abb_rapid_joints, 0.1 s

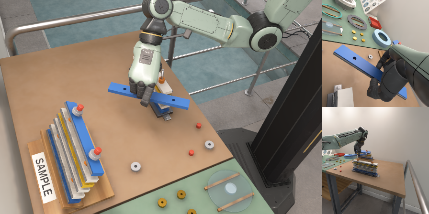R joints 5 14 96 35 -95 -63, 585 81 134, 1 0 -100, 41 91 0, 16, tips 22 31 129, 23 81 130, 8 53 76, -14 51 68. Torso joints 772. Base. Camera 733 692 812, -20 -63 -75, -98 20 9
MoveAbsJ [4.7,14.5,95.6,34.7,-94.6,-62.9], vmax, fine, tool0;
g_MoveTo 16.4;
Set_thumb [22.2,31.4,128.8];
Set_index [23.0,80.5,130.1];
Set_middle [8.4,53.2,76.4];
Set_ring [-13.8,50.8,68.2];
Set_torso [772.4];
Set_base [0.0,0.0,0.0];

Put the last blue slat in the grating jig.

MoveAbsJ [9.4,11.8,105.7,31.1,-95.3,-49.9], vmax, fine, tool0;
g_MoveTo 1.0;
Set_thumb [23.3,35.6,127.2];
Set_index [23.7,75.4,128.2];
Set_middle [8.4,53.3,76.4];
Set_ring [-13.8,50.8,68.1];
